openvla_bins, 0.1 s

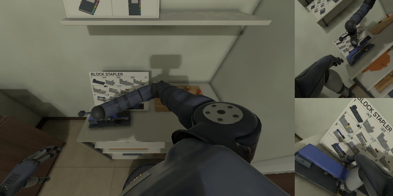R -249 120 678, 0 65 76, -7 -75 65, 48, tips 15 15 124, 24 78 125, 6 78 126, -10 41 61, -21 39 57. L -414 287 428, 7 27 96, -15 95 -26, 96, tips 15 12 123, 21 -106 124, 4 -106 125, -13 -107 122, -28 -104 102. Base. Head -41 49. Camera 1469, 0 -65 -76

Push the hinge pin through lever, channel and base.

128 126 126 128 128 128 126 128 128 128 128 128 128 128 128 128 128 128 129 128 129 129 128 128 128 128 128 128 255 128 128 128 128 128 128 128 128 128 128 128 128 128 128 128 128 128 128 128 128
